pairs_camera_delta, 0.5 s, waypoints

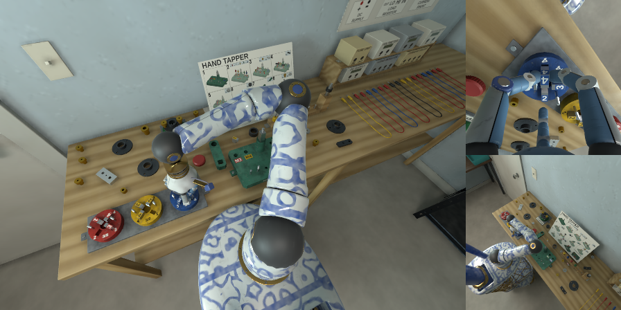R -148 128 659, 0 58 81, -79 50 -36, 52, tips 0 -11 146, 13 9 146, -65 37 146. Base. Head -22 55. Camera 675, 0 -57 -82

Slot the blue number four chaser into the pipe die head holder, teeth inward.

position x=+0 y=+2 z=+3 rotation rx=+0.5 ry=+0.3 rz=-0.2 grip=-15 thumb thumb_x=+0 thumb_y=+3 thumb_z=-1 index index_x=-5 index_y=-5 index_z=-3 middle middle_x=+1 middle_y=+0 middle_z=+0 | base forward=+0 left=+0 turn_left=+0.0
